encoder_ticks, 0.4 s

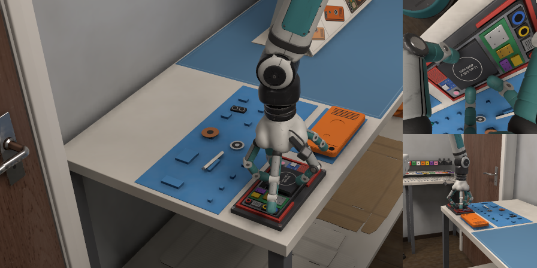R joints -31 46 114 1 23 19, 445 230 34, -4 -2 -100, 98 18 -4, 54, tips 0 -35 138, 117 -38 124, 20 29 137, -19 29 137, -110 -36 130. Torso joints 818. Base. Camera -211 1068 874, 60 -57 -57, -72 -69 -6
1701,2568,3345,2062,2306,2264,54,0,-35,138,117,-38,124,20,29,137,-19,29,137,-110,-36,130,818,0,0,2048

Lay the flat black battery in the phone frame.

1699,2581,3341,2042,2293,2286,39,0,-26,133,118,-38,124,18,22,135,-17,23,134,-112,-36,129,818,0,0,2048
